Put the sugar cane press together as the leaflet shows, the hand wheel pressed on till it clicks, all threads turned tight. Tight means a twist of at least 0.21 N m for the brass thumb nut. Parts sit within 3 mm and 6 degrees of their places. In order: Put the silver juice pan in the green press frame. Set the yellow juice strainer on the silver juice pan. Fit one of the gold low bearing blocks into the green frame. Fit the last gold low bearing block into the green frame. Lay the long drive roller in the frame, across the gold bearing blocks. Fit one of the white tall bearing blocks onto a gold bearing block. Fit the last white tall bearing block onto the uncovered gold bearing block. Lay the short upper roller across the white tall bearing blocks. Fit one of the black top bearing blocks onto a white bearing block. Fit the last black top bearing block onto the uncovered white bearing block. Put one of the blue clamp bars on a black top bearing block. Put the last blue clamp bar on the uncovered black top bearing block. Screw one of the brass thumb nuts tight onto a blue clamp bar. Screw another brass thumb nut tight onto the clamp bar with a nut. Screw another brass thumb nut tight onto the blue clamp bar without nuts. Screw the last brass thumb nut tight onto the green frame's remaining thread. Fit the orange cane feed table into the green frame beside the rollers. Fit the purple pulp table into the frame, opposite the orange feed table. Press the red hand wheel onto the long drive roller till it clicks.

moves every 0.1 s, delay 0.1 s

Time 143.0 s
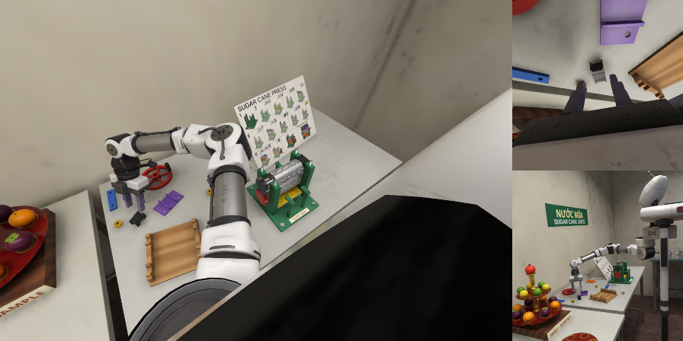C549 R387651339487593465594500465043e479575334 E466549

R501519499
R500514499e496504500
R500508500
hold
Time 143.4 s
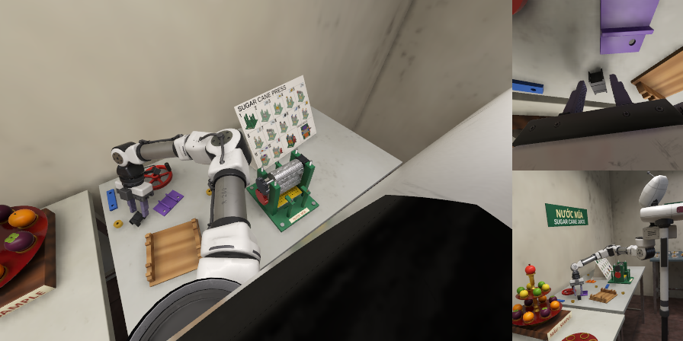C549 R387658339487593465594500465043e479579334 E466549

R500500500
R500500500500500500460
R500500500500500500460
R500500500500500500460
hold
R500500500500500500461
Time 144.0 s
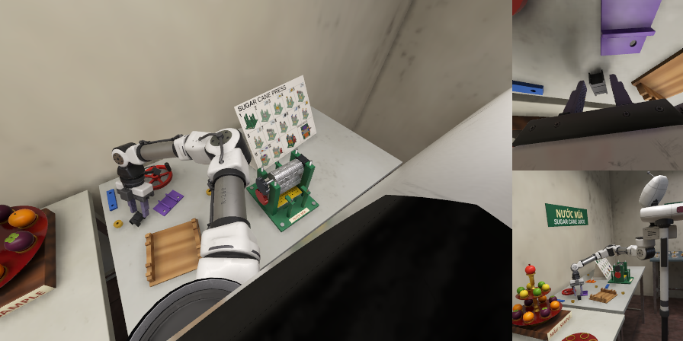C549 R387658339487593465594500465039e478579334 E466549

hold
hold
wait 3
R503489500
R509477501500499500500
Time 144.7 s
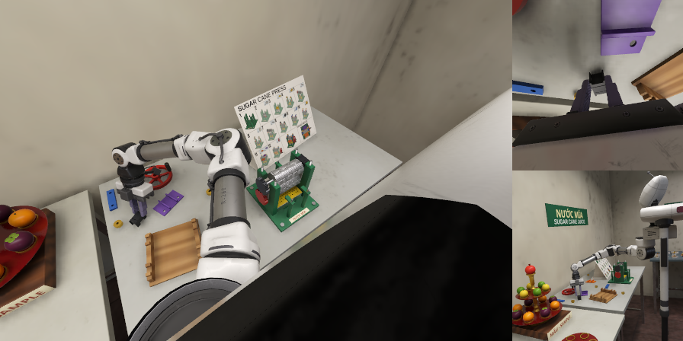C549 R388658339487593465594500465026e478579334 E466549

R526468504500496500500
R543467506499492500500e538479499
R555468507499490500500e545479497
R559470507499488500500e546479494
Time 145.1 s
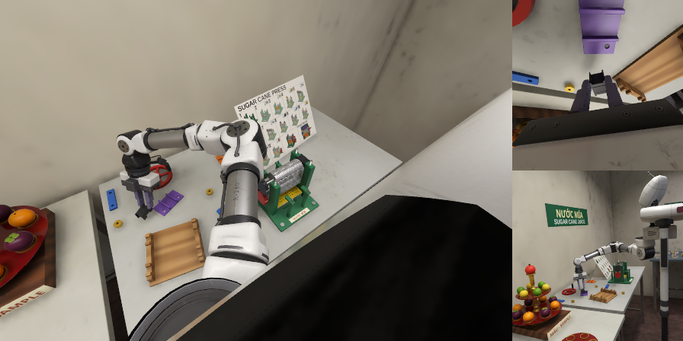C549 R400645341489593464596500472026e488572334 E466549

R560471507499486499500
R560471507499484499500
R560472507499483500500e541483487
R560472508499483500500e539482485
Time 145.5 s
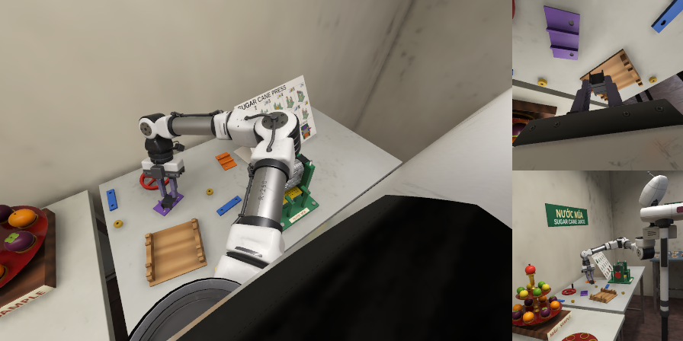C549 R424634343497593463600500492026e506565331 E466549

R560471508499483500500e536483484
R560471508500482499500e535484482
R560472508500482500500e533484481
R560472508499482500500e532485479
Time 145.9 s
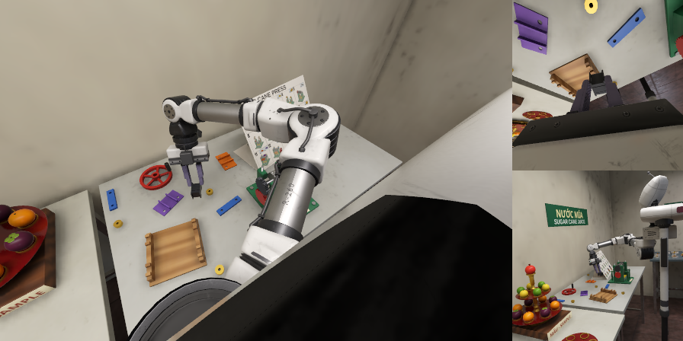C549 R449622346506593464599500516026e522558324 E466549

R561471509499483500500e530485478
R561472508499484499500e529486477
R560472508500485499500e528485475
R559474508500486500500e526490476
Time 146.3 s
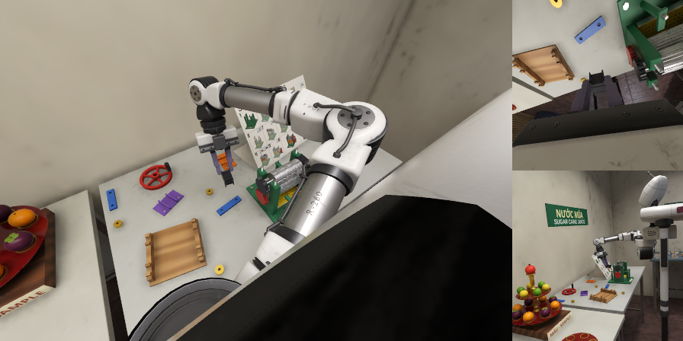C549 R473611349514593465592500538026e535552315 E466549

R559482508500487500500e525494476
R555491507499489500500e522496478
R543501505499493499500
R527506504500496499500
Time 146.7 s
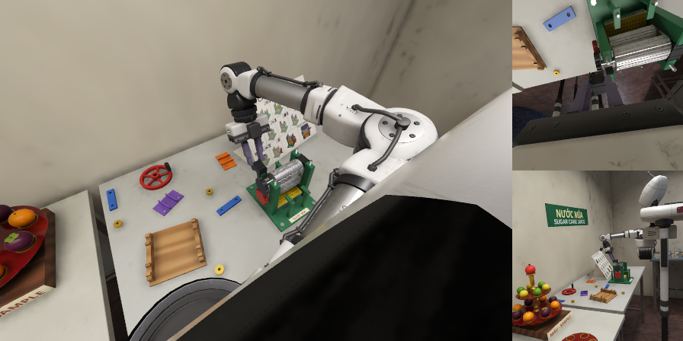C549 R496605352520593468584501554026e545549304 E466549

R512506502
hold
R500500500
hold
hold
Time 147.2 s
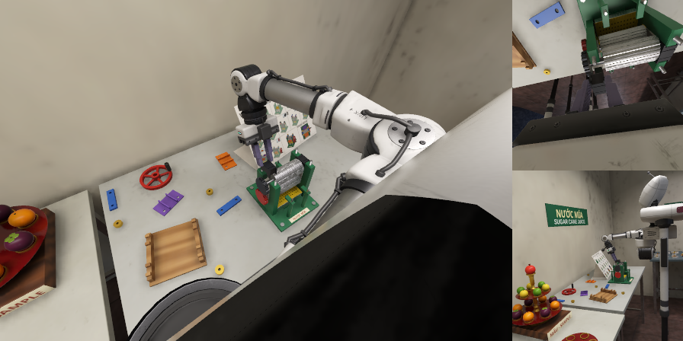C549 R501606352521593469583500556026e548550302 E466549

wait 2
R501509500e500496498
R501518499501500501500e500493497
R501519499e501496497
R500515499
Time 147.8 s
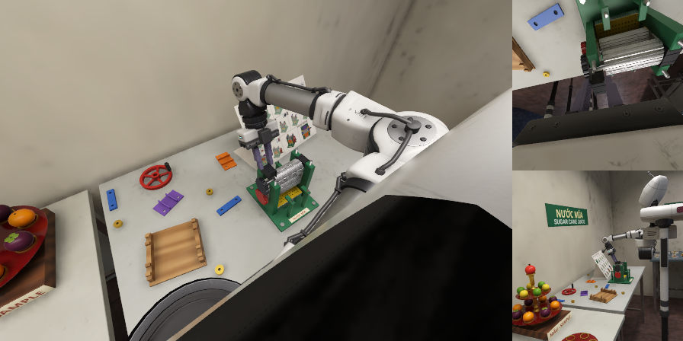C549 R501611352521593469583500555026e548548301 E466549

R500514500
R500515500
R500515500
R500512500
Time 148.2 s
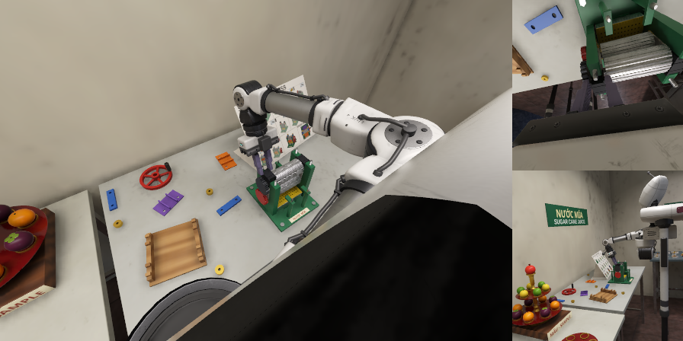C549 R502617352520593470583500555026e548550302 E466549

R500507500
hold
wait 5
R500501500
R500501500500500500510
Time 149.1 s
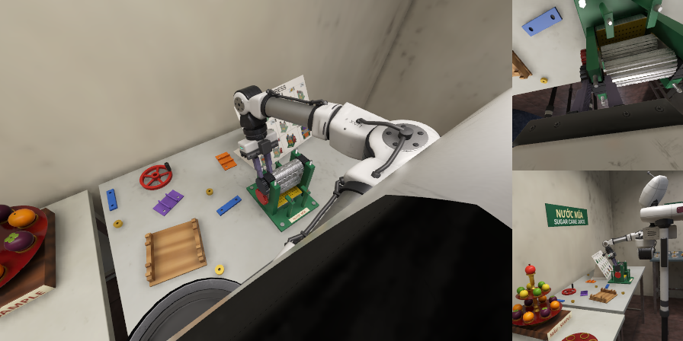C549 R502619352520593470583500555026e548552302 E466549

hold
hold
hold
hold
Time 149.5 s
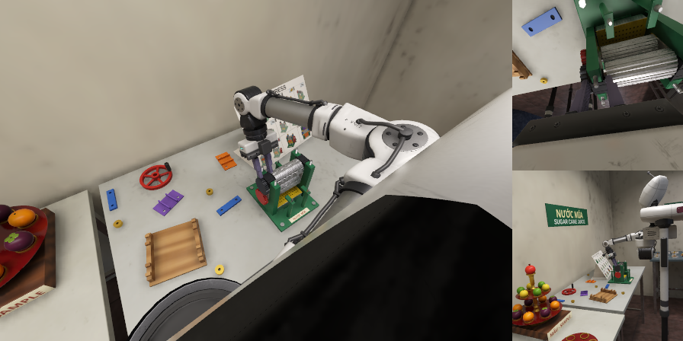C549 R502620352520593470583500555036e548552302 E466549

hold
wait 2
R500487500
R497474501500499500505e496485498
R480467501500493503500e490483503
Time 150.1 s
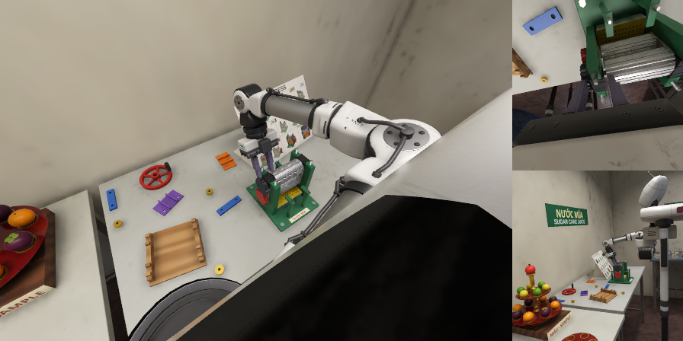C549 R501617352520593470583500556036e548552302 E466549

R460472501500486506500e484490512
R443488501500478509500e480501520
R436505502500472511500e477512526
R432516502501467513500e474520529
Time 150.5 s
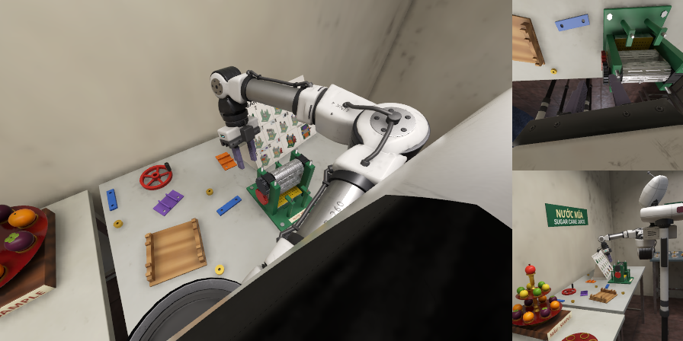C549 R484608353518595475568506573041e543548306 E466549

R431519502502463514500e473523528
R432520502503460514500e470522527
R433520503503457513500e468524526
R433520503505454512500e465522524
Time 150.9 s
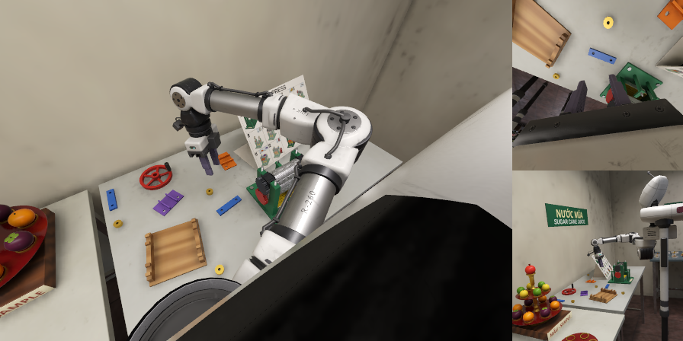C549 R457616354511598485519512597041e531556318 E466549

R432521503506453511500e463522522
R432520503507451510500e462518519
R432520503509451508500e459515517
R432520503510450506500e455513515
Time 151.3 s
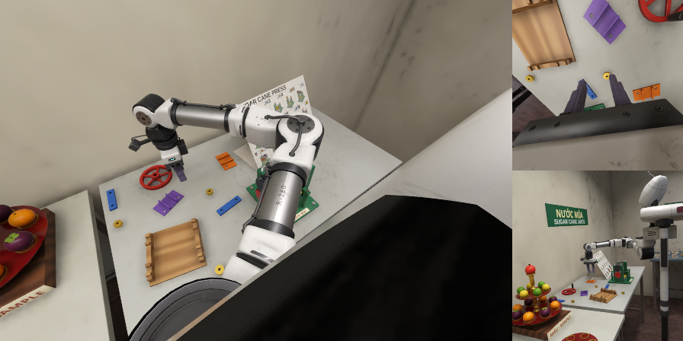C549 R429624355502600499452502588041e516564328 E466549

R432520503511451505500e455512512
R433520503512452503500e452512510
R433519503513453501500e450511507
R433519504513455500500e447507504
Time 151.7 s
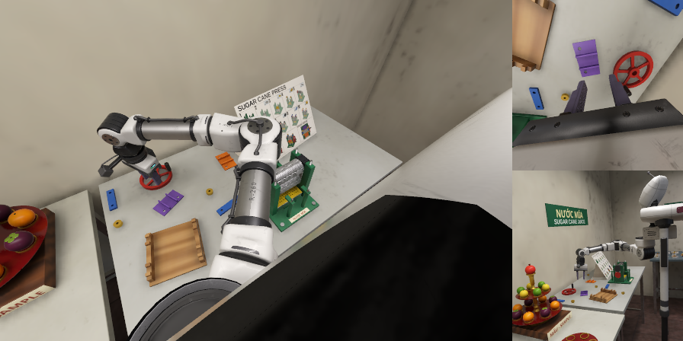C549 R401632356493599513408489537041e497571333 E466549

R433520504513458499500e447507500
R433519504514462497500e444507497
R434519503513465497500e443510494
R437517503512470497500e444509490
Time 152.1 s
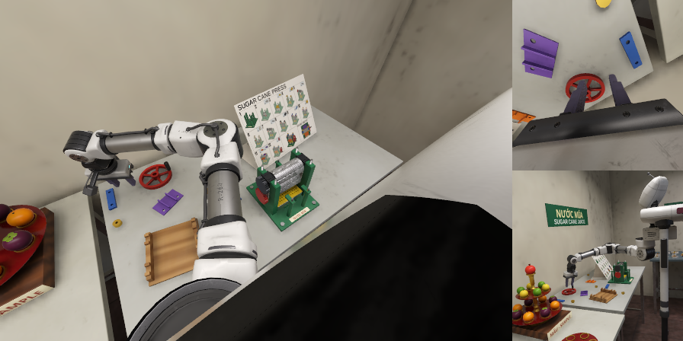C549 R374640357486596525403491478041e475573334 E466549

R443518503510476497500e448509488
R456512503508484498500
R471506503505490499500
R487502502
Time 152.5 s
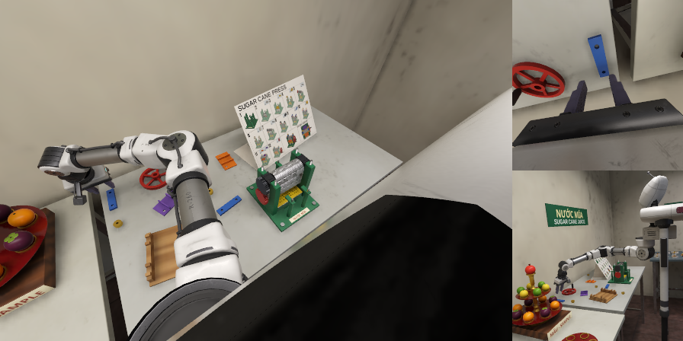C549 R352645358481593531414499449041e454576329 E466549

R496501502501499500500
hold
hold
hold
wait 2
